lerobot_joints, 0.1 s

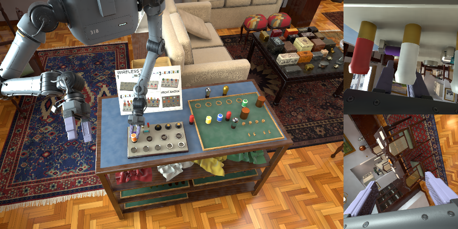R joints 12 52 -24 135 -10 -79 -3, 525 -291 1356, 85 -22 -47, -37 38 -85, 94. L joints -15 10 -53 67 16 11 6, 266 -34 880, 69 -53 -49, 61 79 0, 29. Torso joints 727. Base. Camera 1104 -262 2030, -57 33 -75, 50 87 0
{"right_j1.pos": 12.1, "right_j2.pos": 52.2, "right_j3.pos": -24.3, "right_j4.pos": 134.7, "right_j5.pos": -10.2, "right_j6.pos": -79.0, "right_j7.pos": -2.6, "right_grip.pos": 100, "left_j1.pos": -14.8, "left_j2.pos": 10.2, "left_j3.pos": -52.6, "left_j4.pos": 67.0, "left_j5.pos": 16.5, "left_j6.pos": 10.6, "left_j7.pos": 5.9, "left_grip.pos": 31, "t1.pos": 726.9, "forward.pos": 0.0, "left.pos": 0.0, "turn_left.pos": 0.0}

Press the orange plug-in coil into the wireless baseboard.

{"right_j1.pos": 12.2, "right_j2.pos": 52.3, "right_j3.pos": -24.5, "right_j4.pos": 134.7, "right_j5.pos": -10.1, "right_j6.pos": -79.0, "right_j7.pos": -2.5, "right_grip.pos": 100, "left_j1.pos": -14.8, "left_j2.pos": 10.3, "left_j3.pos": -52.5, "left_j4.pos": 67.1, "left_j5.pos": 16.5, "left_j6.pos": 10.6, "left_j7.pos": 5.9, "left_grip.pos": 47, "t1.pos": 727.0, "forward.pos": 0.0, "left.pos": 0.0, "turn_left.pos": 0.0}
